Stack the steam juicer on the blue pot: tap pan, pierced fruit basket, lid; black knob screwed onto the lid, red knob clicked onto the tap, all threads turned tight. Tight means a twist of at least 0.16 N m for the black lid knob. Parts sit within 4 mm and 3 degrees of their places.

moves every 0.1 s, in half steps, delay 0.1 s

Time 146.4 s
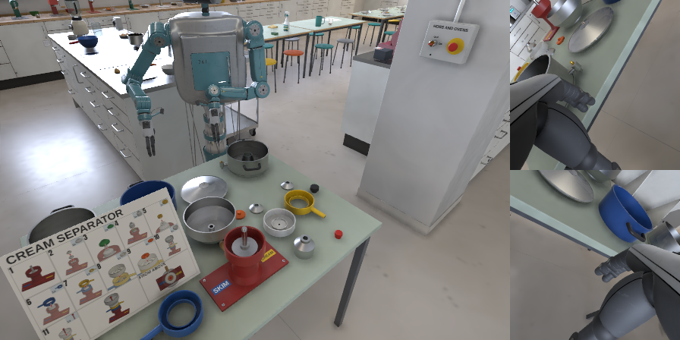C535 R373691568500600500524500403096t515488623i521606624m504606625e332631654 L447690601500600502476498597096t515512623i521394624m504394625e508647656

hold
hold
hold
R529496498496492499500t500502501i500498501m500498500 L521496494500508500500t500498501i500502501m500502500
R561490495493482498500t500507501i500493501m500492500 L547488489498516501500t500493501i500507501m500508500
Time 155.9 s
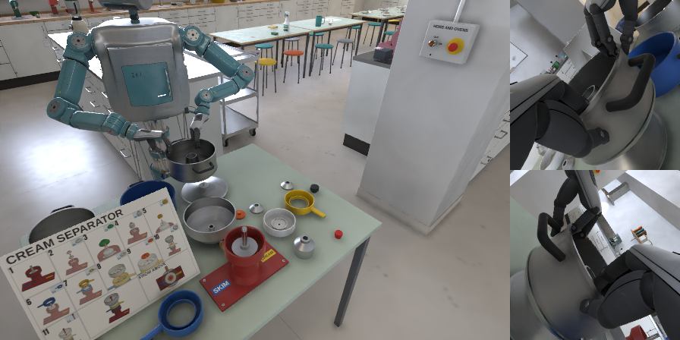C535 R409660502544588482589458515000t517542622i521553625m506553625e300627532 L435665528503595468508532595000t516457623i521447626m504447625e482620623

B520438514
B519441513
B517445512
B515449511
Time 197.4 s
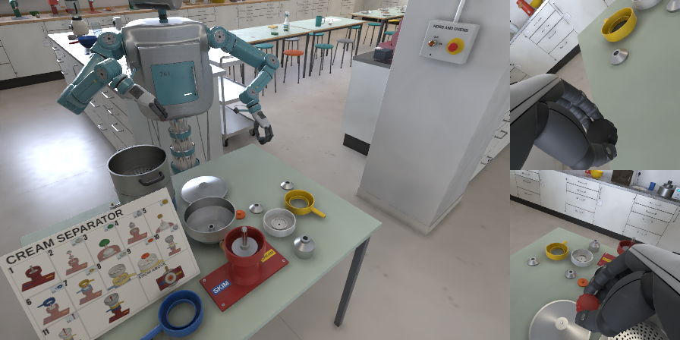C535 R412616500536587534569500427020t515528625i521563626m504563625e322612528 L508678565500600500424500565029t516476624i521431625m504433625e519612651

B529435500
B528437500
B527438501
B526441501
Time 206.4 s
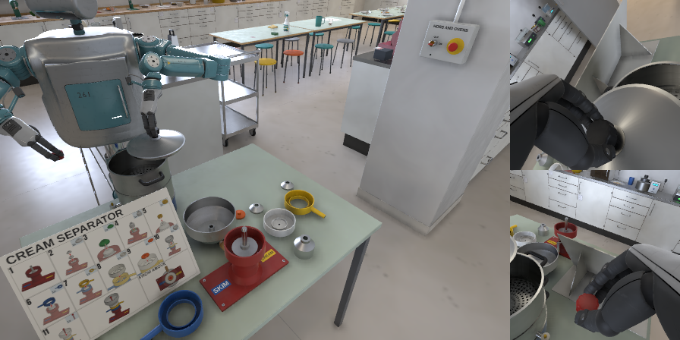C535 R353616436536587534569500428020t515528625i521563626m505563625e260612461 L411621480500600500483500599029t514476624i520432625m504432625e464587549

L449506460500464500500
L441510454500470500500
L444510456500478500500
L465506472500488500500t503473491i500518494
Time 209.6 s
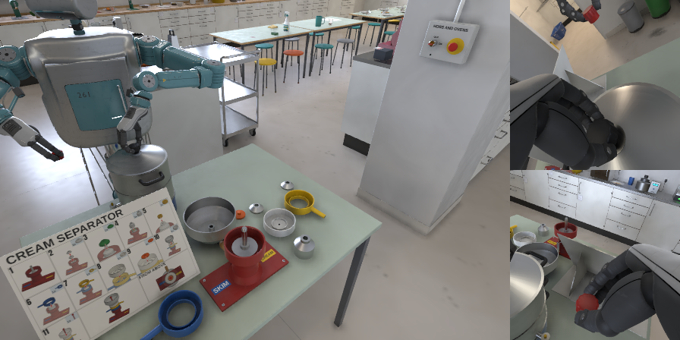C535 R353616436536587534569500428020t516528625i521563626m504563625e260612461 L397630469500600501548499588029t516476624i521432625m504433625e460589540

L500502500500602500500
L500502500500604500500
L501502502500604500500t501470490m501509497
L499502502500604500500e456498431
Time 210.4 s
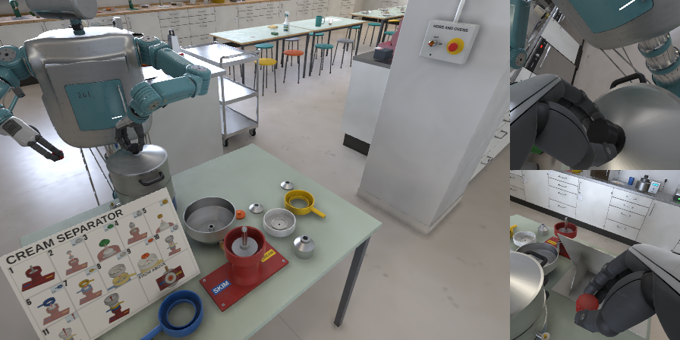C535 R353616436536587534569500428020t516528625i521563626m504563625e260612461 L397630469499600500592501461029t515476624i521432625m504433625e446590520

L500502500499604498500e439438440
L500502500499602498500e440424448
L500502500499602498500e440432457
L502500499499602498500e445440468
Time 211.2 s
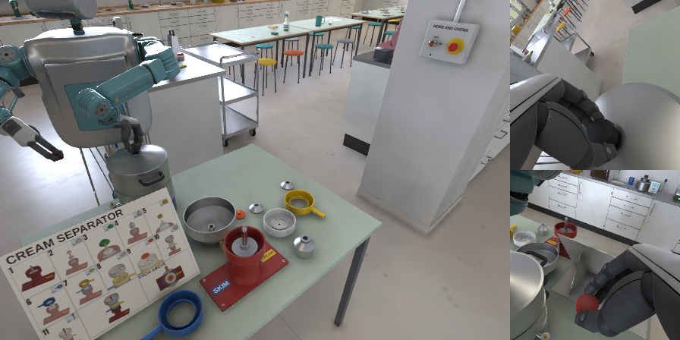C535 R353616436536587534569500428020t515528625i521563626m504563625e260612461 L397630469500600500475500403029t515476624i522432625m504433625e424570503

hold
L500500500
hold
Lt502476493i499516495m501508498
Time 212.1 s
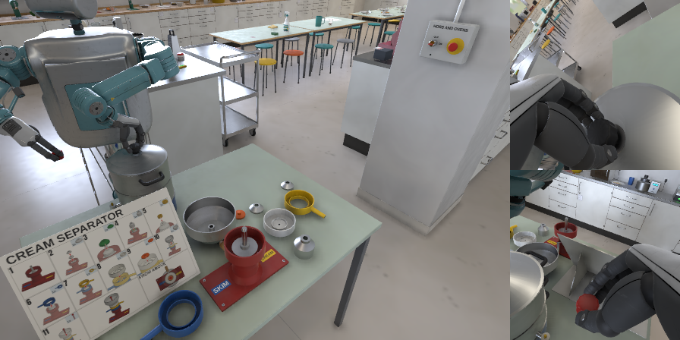C535 R353616436536587534569500428020t515528625i521563626m504563625e260612461 L397630469500600500466500406033t515478624i522430625m504431625e423570503

Rt503517495i499487496 L498500501500426500500t500505500i500495500m500495500e519508509
L500502500500408500500t500505500i500493500m500494500
L502500499500400500500i500495500e544506523
L502500499500398500500t500501500i500499500
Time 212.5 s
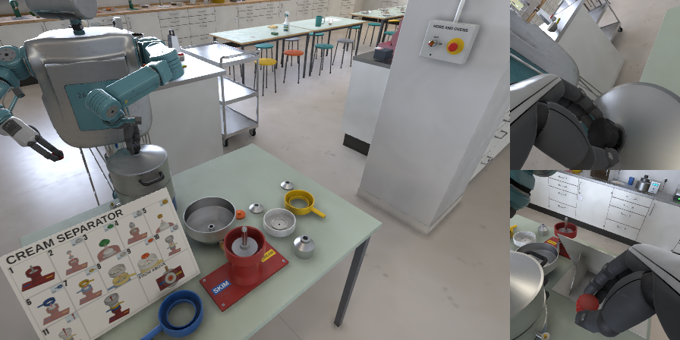C535 R353616436536587534569500428020t515528625i521563626m504563625e260612461 L397630469500600500529500404044t515483624i522423625m504425625e429572506

L500498500500398500500
L501500502500398500500e572500556
L501500502501396502500
L500500500501396502500e570488572
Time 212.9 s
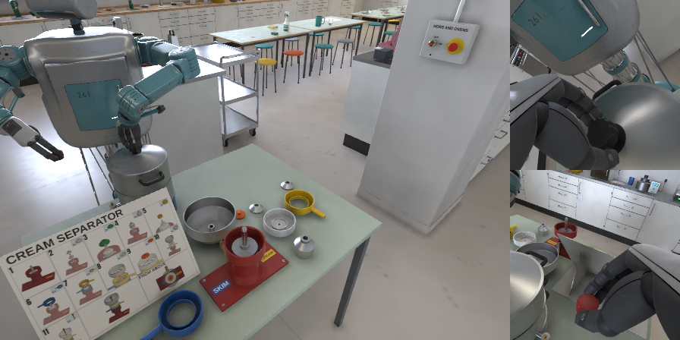C535 R353616436536587534569500428020t515528625i521563626m504563625e260612461 L397630469500600500586500450044t515483624i522424625m504424625e444572517

L500500500500398500500
L500500500500398500500e554472574
L501500502498398501500
L501498502498406501500
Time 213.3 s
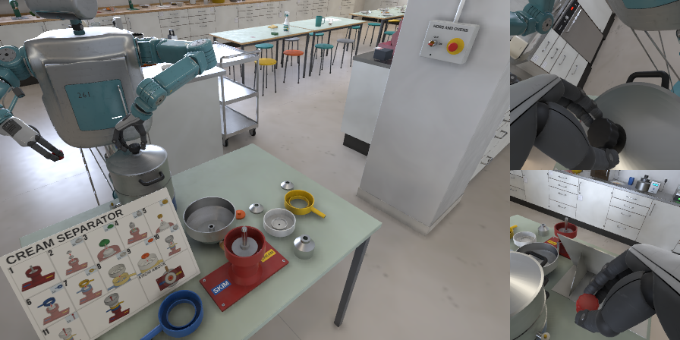C535 R353616436536587534569500428020t515528625i521563626m504563625e260612461 L397630469501600500599499513044t515483624i522424625m504424625e453569527

L500498500501416502500e514446542
L498500499501424502500
L498500499500436500500e479416506
L498500501500446500500
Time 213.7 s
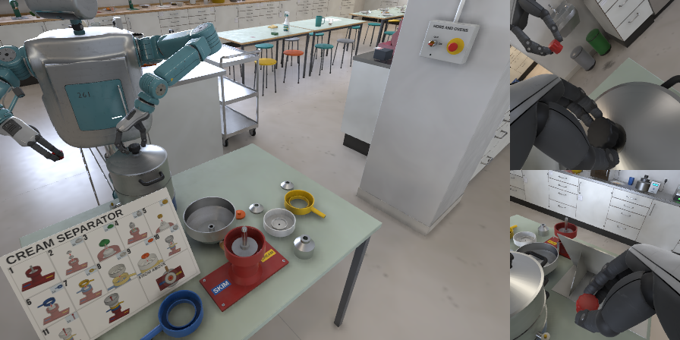C535 R353616436536587534569500428020t515528625i521563626m504563625e260612461 L397630469501600500572500570044t515483624i522424625m504424625e455553536

L501500502500448500500e479450498
L499500502501446502500e503504503
L500500500501436502500e522550504
L501500498500424500500e519558493
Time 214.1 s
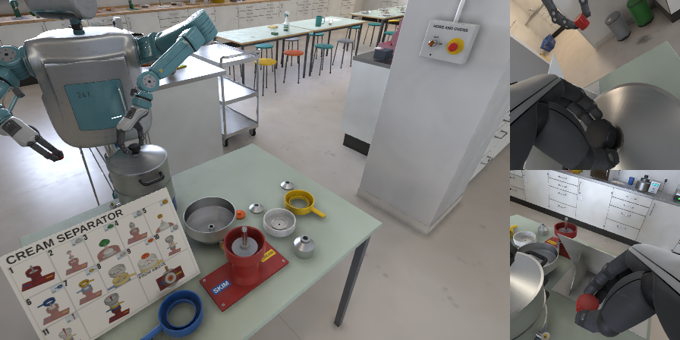C535 R353616436536587534569500428020t515528625i521563626m504563625e260612461 L397630469500600501545499590044t515483624i522424625m504424625e453548536

L503498495498412499500
L499496496498404499500
L499498498498398501500e454502432
L499500498500396500500
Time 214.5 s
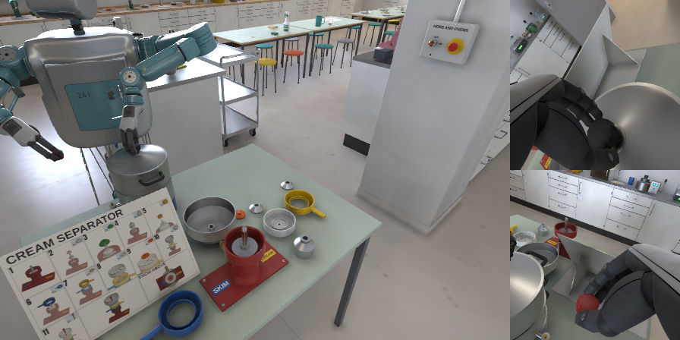C535 R353616436536587534569500428020t515528625i521563626m504563625e261612461 L397630469500600500482500598044t515483624i522424625m504424625e453557531

L501502498500396500500e433500423
L499502498500396500500e426492429
L500502500502408499500
L500500500501430498500
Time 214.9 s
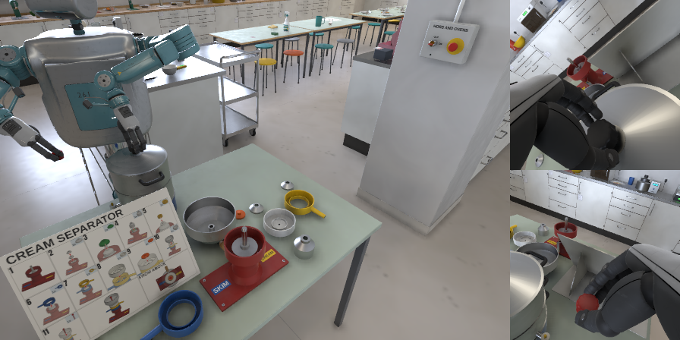C535 R353616436536587534569500428020t515528625i521563626m504563625e260612461 L397630469499600499420500560044t515483624i522424625m504424625e440556516

L501500502502456499500
L501500502500480500500
L500500500
hold
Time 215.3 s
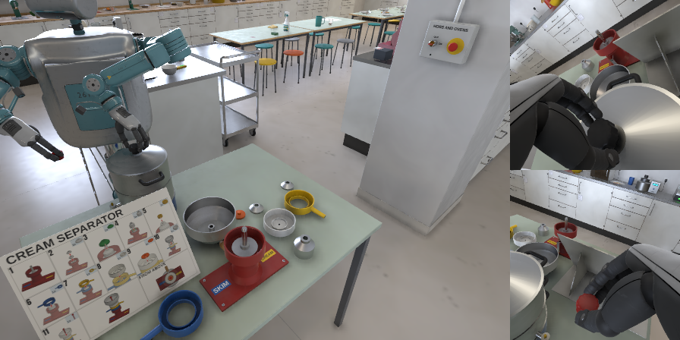C535 R353616436536587534569500428020t515528625i521563626m504563625e260612461 L397630469500600500407500536044t515483624i522424625m504424625e433558511

Lt500499500m500501500
L500500500500502500500t500494500i499504500m500505500
Le498494501
L502500499500504500500i500504500m500505500
L500500500500504500500t500496500i500504500m500505500
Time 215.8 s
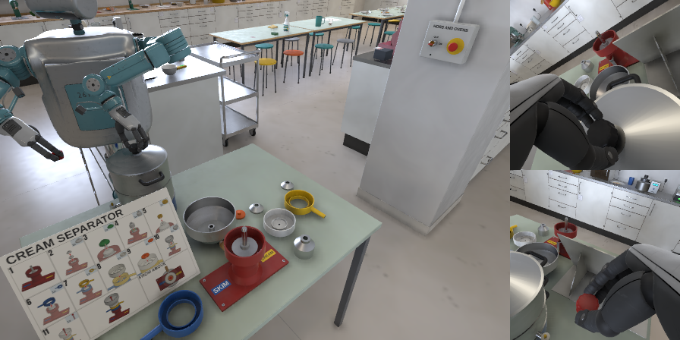C535 R353616436536587534569500428020t515528625i521563626m504563625e260612461 L397630469500600500407500537037t515479624i521427625m504427625e433557511

L500502500500508500500t500501500i500504500m500505500
L500500500500512500500i500504500m500505500
L500500500500528500500t500499499i500499500m500501499
L500502500500550500500t501485497i500506498m500503498
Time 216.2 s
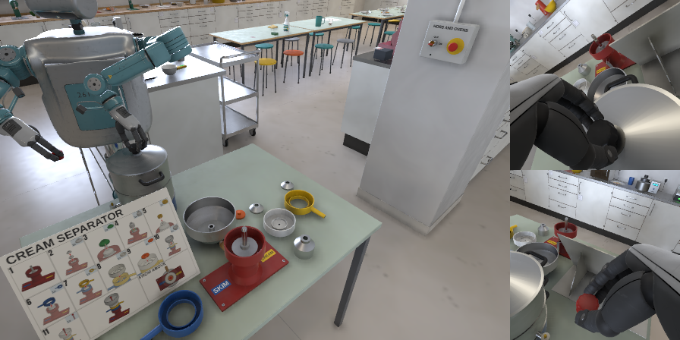C535 R353616436536587534569500428020t515528625i521563626m504563625e260612461 L397630469500600500409500542033t515479625i521431625m504432626e434557511

L500502500500572500500t502473492i499513496m500506497e545486541
L500502500500592500500t502467489i499519494m500510496
L500502500500602500500t502470490
L500502500500606500500e565504575
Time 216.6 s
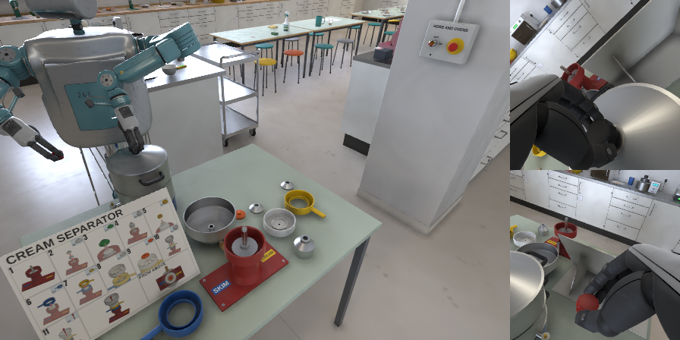C535 R353616436536587534569500428020t515528625i521563626m504563625e260612461 L397630469500600500440500580029t516476624i521431625m504432625e442555519

L500502500500604500500m501510497
L498502501501602502500t501471490e538494562
L499502502501592502500
L498502501501574502500e502474520
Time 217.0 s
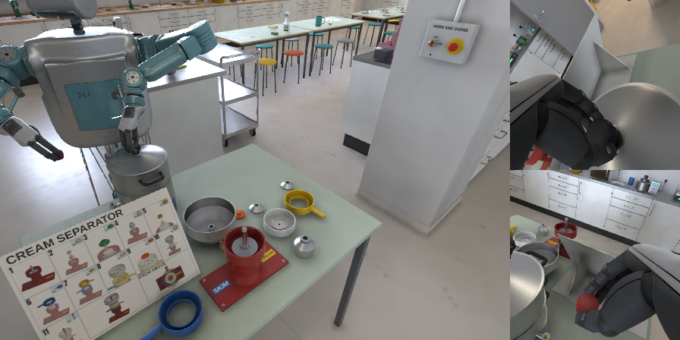C535 R353616436536587534569500428020t515528625i521563626m504563625e260612461 L397630469500600500511500599029t516475624i521431625m504432625e454555533

L500502500500560500500
L500502500500556500500
L499502498500556500500t501474492i500516496m501509497e513532503
L499502498500558500500t502471491i500518495m501510497e526574503
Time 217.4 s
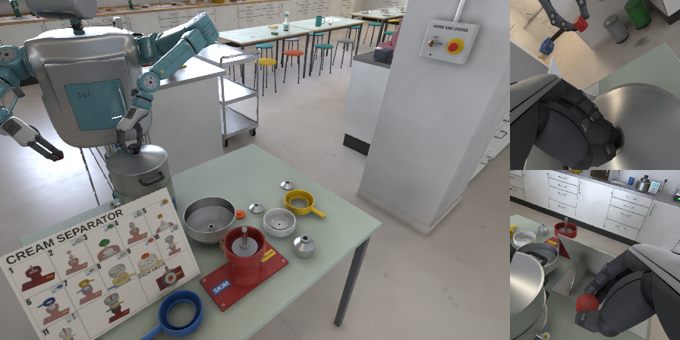C535 R353616436536587534569500428020t515528625i521563626m504563625e260612461 L396630469500600500556500583029t515475624i521431625m504432625e454550536

L500502500500562500500t502471490e525590499
L501502502500568500500e512586490
L501502502502580499500
L501502502502594499500
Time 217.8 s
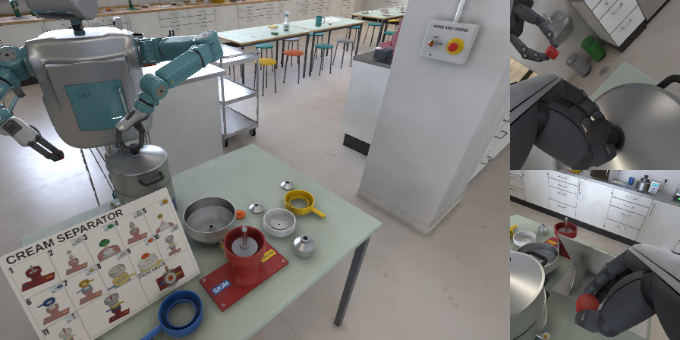C535 R353616436536587534569500428020t515528625i521563626m504563625e261612461 L396630469500600500586500551029t515475624i522432625m504432625e458566536

L501502502500604500500
L501502502500608500500e448522425
L501502502499608498500
L501502502499606498500
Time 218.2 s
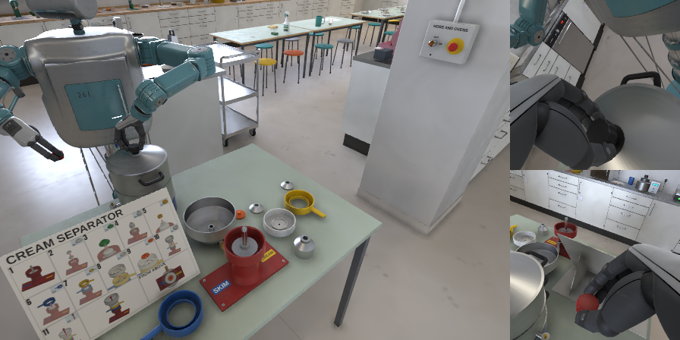C535 R353616436536587534569500428020t515528625i521563626m504563625e260612461 L397630469499600500598501483029t515475624i522432625m504432625e451574524

L501502502499606498500e425494428
L500502500499608498500
L500502500499608498500e426488446
L500502500499606498500
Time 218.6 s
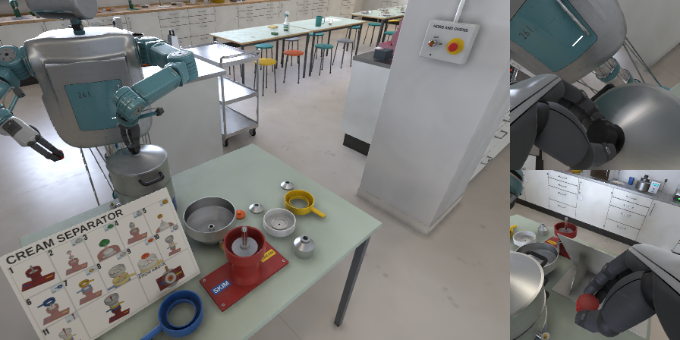C535 R353616436536587534569500428020t515528625i521563626m504563625e260612461 L397630469499600500559500419029t515475624i522432625m504432625e436574510

L502502499499606496500e445486468
L502502499499602496500e454470476
L502502501499580496500
L502502501499554498500
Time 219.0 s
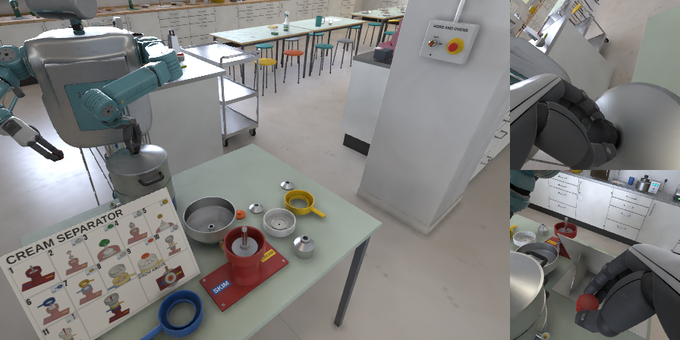C535 R353616436536587534569500428020t515528625i521563626m504563625e260612461 L397630469499600500488500401029t515475624i522432625m504432625e425571504

L502502501499528498500
hold
hold
L500500500500500500500
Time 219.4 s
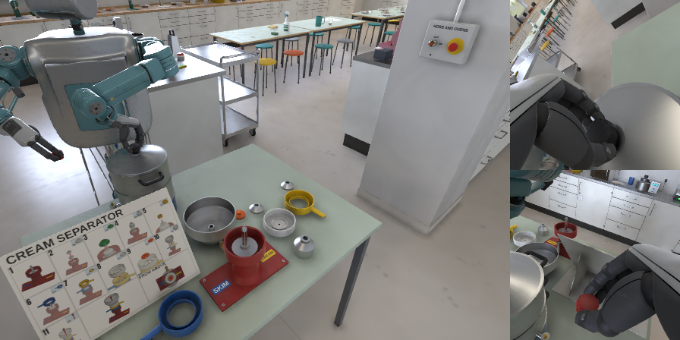C535 R353616436536587534569500428020t515528625i521563626m504563625e260612461 L397630469499600500463500407029t515476624i522432625m504432625e423569503

hold
hold
hold
L500500500500500500500
hold
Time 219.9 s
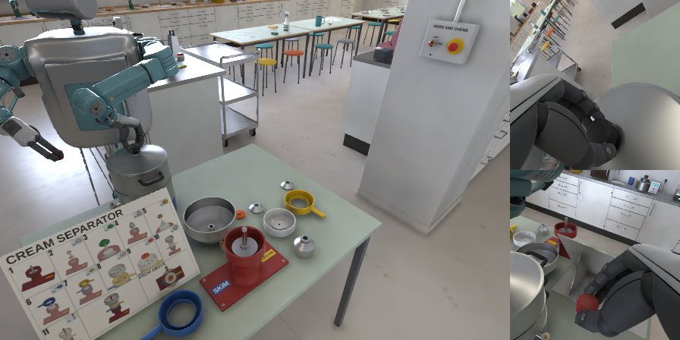C535 R353616436536587534569500428020t515528625i521563626m504563625e260612461 L397630469499600501463500407029t515475624i522432625m504432625e423569503

hold
hold
L500500500499498498500t501474492i498517495
L500500500498496499500t500488497i499508498m500504498
L500500500498490499500t500501500i500499500m500499500
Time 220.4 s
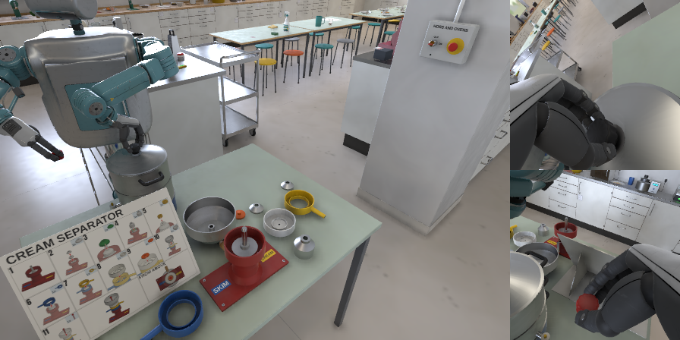C535 R353616436536587534569500428020t515528625i521563626m504563625e260612461 L397630469500600501464501407029t515476624i522432625m504432625e423569503

L500500500500478500500
L500500500500452500500t501501500i500498500m500498500
L500500500500424500500t501501500i500498500m500498500e521510509
Rm501495498 L500500500500406500500t501503500i500496500m500496500
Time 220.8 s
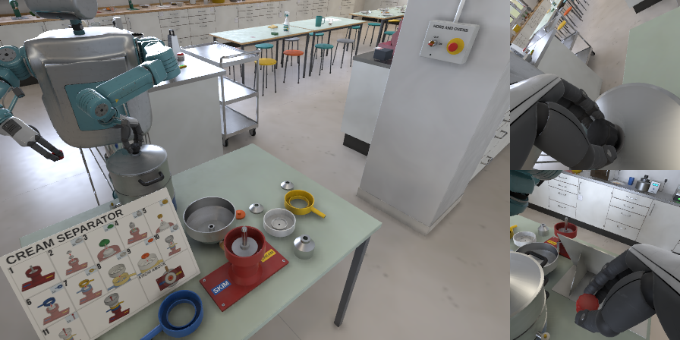C535 R353616436536587534569500428020t515528625i521563626m504563625e260612461 L397630469500600500489500401033t515478624i522429625m504429625e424571503

L500500500500400500500t500506500i500493500m500494500
L500500500500398500500t500505500i499495500e558504536
L500500500500398500500t500503500i499498500m500497500
L502500499500396500500e570494555
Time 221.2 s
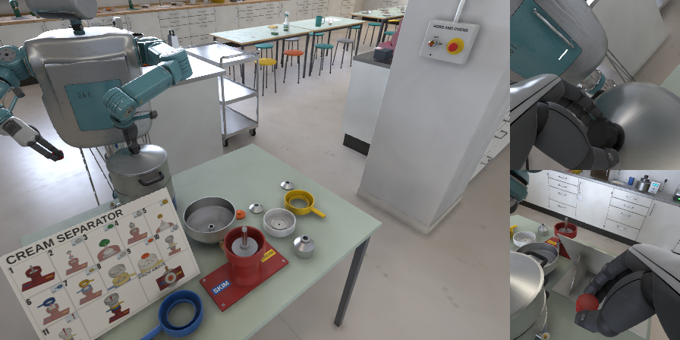C535 R353616436536587534569500428020t515528625i521563626m505563625e260612461 L397630469501600500558500418044t515483624i522423625m504424625e433572508

L500500500501396502500
L501500502501396502500
L501500502498398501500e562482574
L502500499498398501500
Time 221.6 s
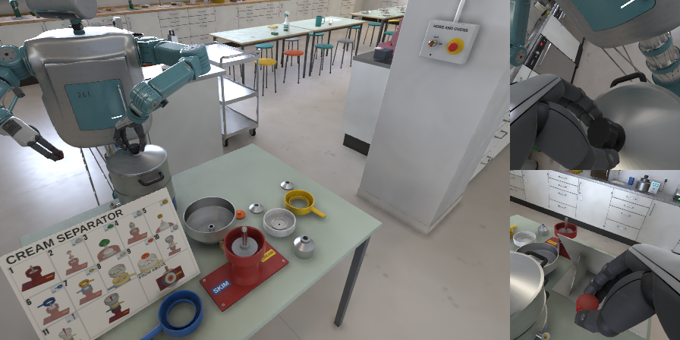C535 R353616436536587534569500428020t515528625i521563626m505563625e260612461 L397631469501600500599499489044t515483624i521424625m504424625e451570525

L500500500500400500500
L499498502500408500500e525452551
L498498501498416501500
L500500500498424501500e493428521
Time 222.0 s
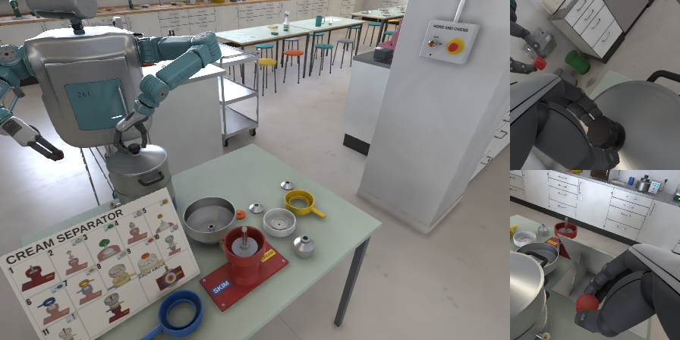C535 R353616436536587534569500428020t515528625i521563626m505563625e260612461 L397630469501600500588499548044t515483624i521424625m504424625e457564534

L500502500501434502500
L500498500501442502500e484452502
L498498501501444502500e497484503
L499500502500438500500
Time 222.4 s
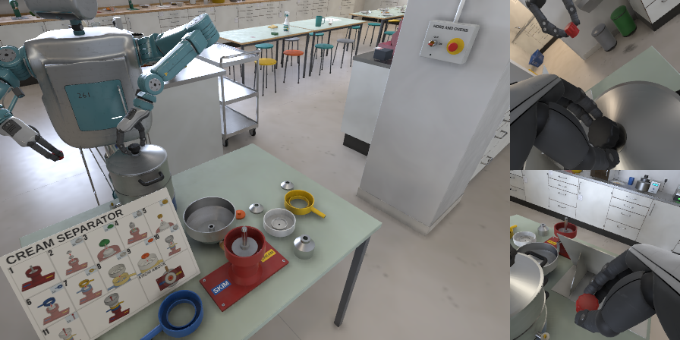C535 R353616436536587534569500428020t515528625i521563626m505563625e261612461 L397630469501600500557499582044t515483624i521424625m504424625e455551537

L499500498500430500500
L499500496498424501500
L499498496498412501500
L499498498500402500500e462504440
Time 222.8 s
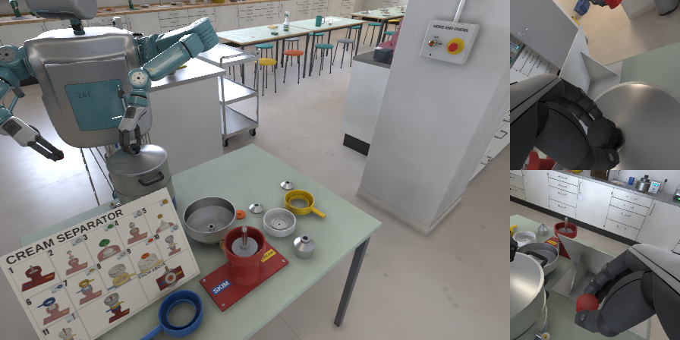C535 R353616436536587534569500428020t515528625i521563626m505563625e261612461 L397631469500600500509500600044t515483624i521424625m504424625e454554535

L499500498500398500500
L501500498500396500500e435498425
L501500498500394500500
L500500500500398500500e430504435
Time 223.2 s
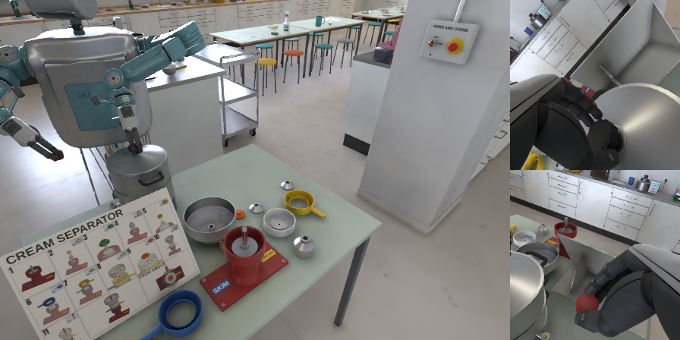C535 R353616436536587534569500428020t515528625i521563626m505563625e261612461 L397630469499600500432500574044t515483624i521424625m504424625e441555518

L500502500501414498500
L500500500501436498500
L501502502500464500500
hold
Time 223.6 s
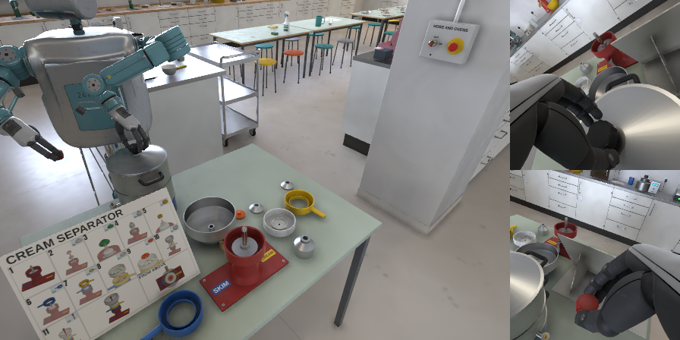C535 R353616436536587534569500428020t515528625i521563626m505563625e260612461 L397630469500600500407500536044t515483624i521424625m504424625e433556511

L500500500
hold
hold
hold
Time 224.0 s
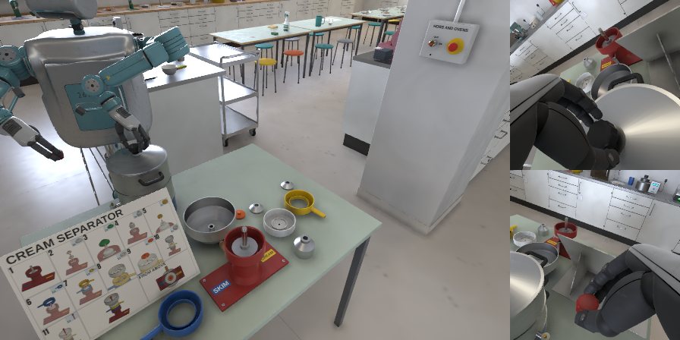C535 R353616436536587534569500428020t515528625i521563626m505563625e260612461 L397630469500600500406500533044t515483624i521424625m504424625e432557510

Lt500495500i500505500m500505500
L502500499500502500500
L500500500500504500500t500495500m500505500
L500500500500504500500t500501500i500505500m500505500
L500500500500510500500t500501500m500505500
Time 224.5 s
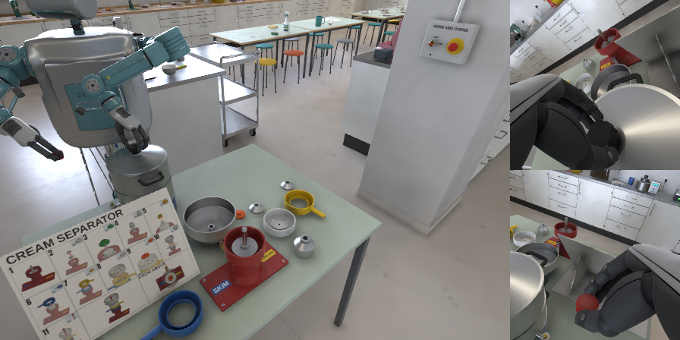C535 R353616436536587534569500428020t515528625i521563626m505563625e260612461 L397630469500600500406500535036t515480624i521428625m504428625e432557510

L502500499500518500500i500505500m500505500
L500502500500536500500i500502500m500506500
L500502500500558500500t500494499i500503499m500502499
L498502501500580500500t501481496i499509497m500504498e548486545
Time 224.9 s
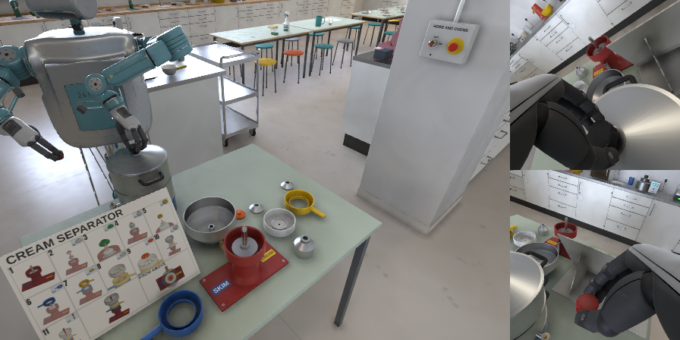C535 R353616436536587534569500428020t515528625i521563626m505563625e260612461 L397630468500600500412500548033t516481624i521432625m504433626e435556512

Rt504517495m499496498 L498502501500596500500t502471492i499517495m500507497
L498500501500604500500t502469491i499519494m501508497
L500502500500606500500t502470490i499520493m501510496e565500577
L501502502501606502500i499521493
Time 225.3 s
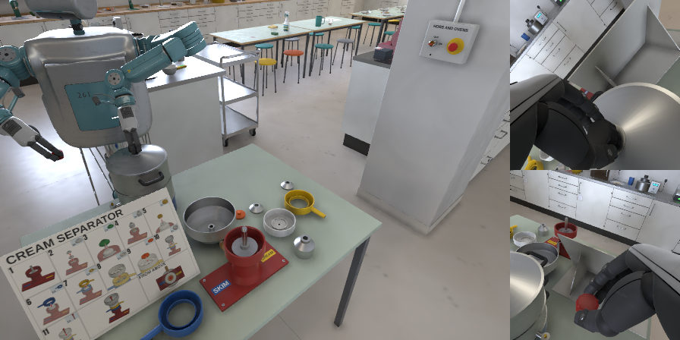C535 R353616436536587534569500428020t517528625i521563626m504563625e260612461 L396631469500600500469500595029t516477624i521433625m504434625e450555527

L501502502502602501500t501470490
Rt501517495 L501502502500584500500m500511496e512480534
L501502502500566500500
L501502502502556499500
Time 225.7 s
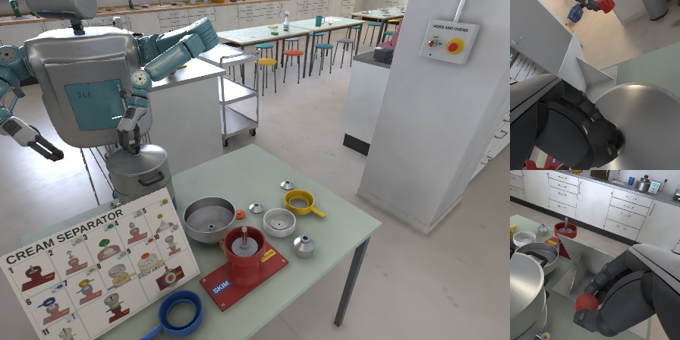C535 R353616436536587534569500428020t517528625i521563626m504563625e260612461 L396631469501600500535500594029t516477624i521433625m504434625e454551536

L502502499501554502500e501498502
L502502499500554500500e516536504
L502502499500554500500e526572505
L500502500500556500500e525586501
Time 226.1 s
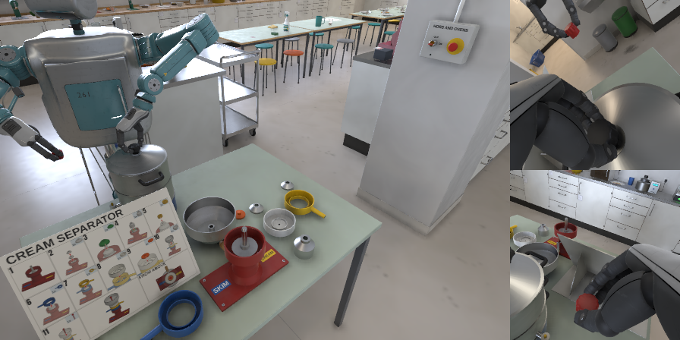C535 R353616436536587534569500428020t516528625i521563626m504563625e260612461 L396631469500600500564500577028t516477624i521433625m503434625e455553536

L500502500500564500500e511590488
L502502499499584498500
L502502501500600500500
Rt500517495 L500502500500606500500
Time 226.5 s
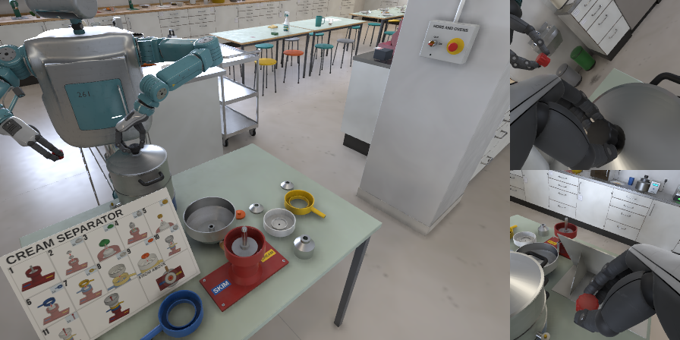C535 R353616436536587534569500428020t516528625i521563626m504563625e260611461 L396631469500600500592500538028t516477624i521433625m503434625e458570534

L500502500500606500500
L500502500499608498500
L500502500499608498500e431504424
L500502500499606498500e425486428
